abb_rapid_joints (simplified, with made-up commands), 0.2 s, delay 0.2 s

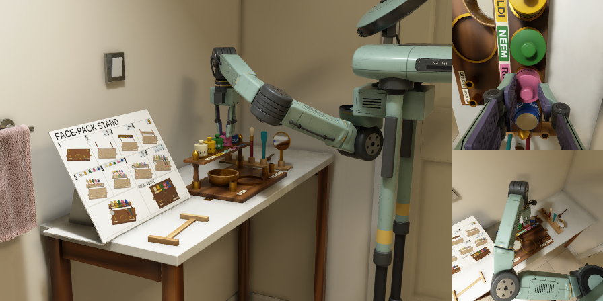R joints -63 111 69 101 64 105 45, 668 56 966, -1 -1 -100, 100 -2 -1, 29. Torso joints 543. Base. Camera -208 1742 1324, 45 -87 -22, -89 -46 0
MoveAbsJ [-62.8,110.6,68.6,100.9,64.3,105.5,45.2], v10, fine, tool0;
g_MoveTo 28.6;
Set_torso [543.4];
Set_base [0.0,0.0,0.0];

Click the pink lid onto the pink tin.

MoveAbsJ [-58.3,114.3,69.2,92.3,62.9,107.9,47.8], v200, fine, tool0;
g_MoveTo 29.4;
Set_base [-0.1,0.2,0.0];
